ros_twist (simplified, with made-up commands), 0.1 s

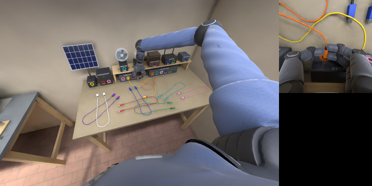R 904 -221 893, 11 4 -99, -5 100 4, 5, tips 0 -14 158, 15 12 158, -15 15 160. Base. Head -15 49. Camera 131 -26 1562, 63 -17 -76, -26 -97 0

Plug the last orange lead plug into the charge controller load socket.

twist: {linear: {x: -0.010, y: 0.000, z: -0.005}, angular: {x: 0.00, y: 0.00, z: 0.00}}
gripper: {position: 0.037}
thumb: {thumb_x: 0.000, thumb_y: -0.020, thumb_z: 0.001}
index: {index_x: 0.000, index_y: 0.024, index_z: 0.002}
middle: {middle_x: 0.000, middle_y: 0.016, middle_z: -0.002}
cmd_vel: {linear: {x: 0.004, y: 0.000}, angular: {z: 0.01}}
head: {pan: 0.00, tilt: 0.00}
